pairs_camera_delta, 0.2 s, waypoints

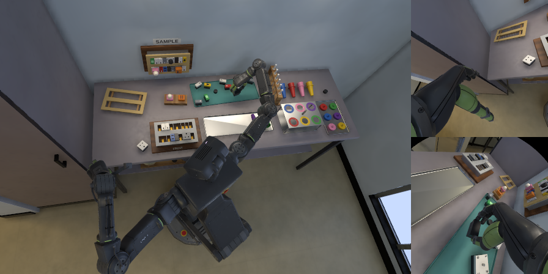R 209 -305 1587, -12 42 90, -91 31 -26, 38, tips 14 20 124, 24 74 125, 5 73 125, -10 40 59, -21 39 54. L -433 163 1060, -11 42 90, 63 73 -26, 96, tips 15 12 123, 21 -106 124, 4 -106 125, -13 -107 122, -28 -104 102. Base. Camera 1377, 11 -42 -90

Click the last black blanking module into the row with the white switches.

R: position x=-30 y=+9 z=-39 rotation rx=+0.9 ry=-2.8 rz=-6.4 grip=-15 thumb thumb_x=+6 thumb_y=+44 thumb_z=-19 index index_x=-3 index_y=-26 index_z=-8 middle middle_x=+0 middle_y=-23 middle_z=-9 ring ring_x=+0 ring_y=+1 ring_z=-2 little little_x=+0 little_y=+0 little_z=-2 | L: position x=+0 y=+0 z=+0 rotation rx=+0.0 ry=+0.1 rz=+0.0 | base forward=+0 left=+0 turn_left=+0.0
